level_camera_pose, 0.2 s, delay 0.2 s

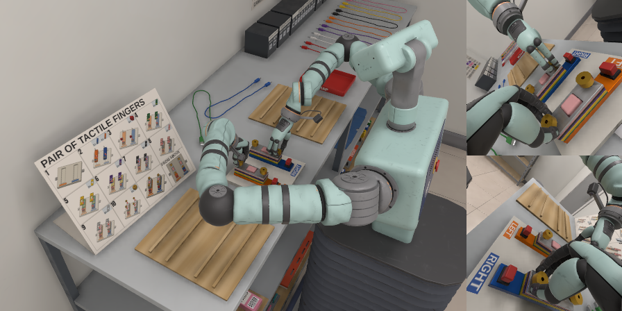R 160 930 1032, 1 100 1, -75 2 -66, 16, tips 12 25 104, 18 52 105, 3 54 105. L 32 931 983, -1 100 -1, -55 -1 -83, 16, tips 13 -26 104, 18 -55 105, 3 -53 105. Base. Camera 1847, 1 68 74, 100 -1 0
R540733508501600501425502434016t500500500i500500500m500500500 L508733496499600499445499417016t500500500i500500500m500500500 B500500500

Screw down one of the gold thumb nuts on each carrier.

R539732508501600499401501517001t502508498i500495499m500497499 L508732496500600500400500490001t499492498i499507498m500503499
